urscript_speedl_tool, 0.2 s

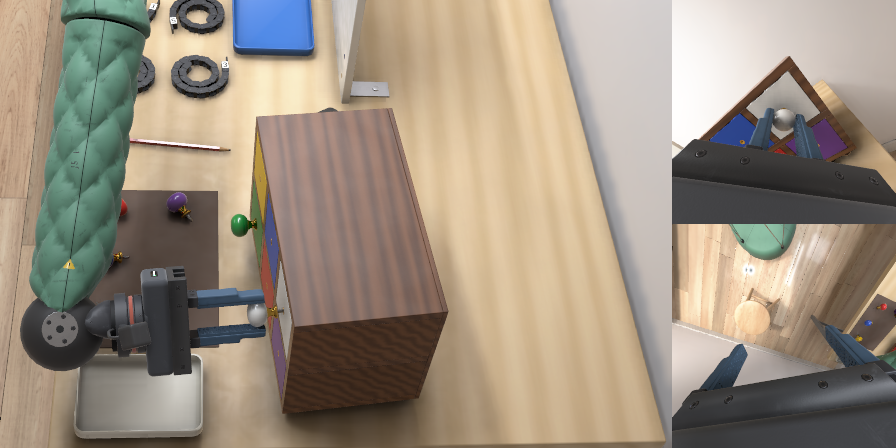R -582 822 759, 0 100 0, 79 0 61, 110. L 17 1057 663, 99 0 17, 10 80 -59, 29. Camera 1222, 8 80 60, 99 -10 0

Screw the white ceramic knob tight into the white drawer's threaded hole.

speedl(in_tool([0.000, 0.000, 0.000, 0.00, 0.00, 0.00]), a=5) # right
rq_move(0) # right
speedl(in_tool([0.002, -0.002, 0.001, 0.01, 0.00, 2.21]), a=5) # left
rq_move(196) # left
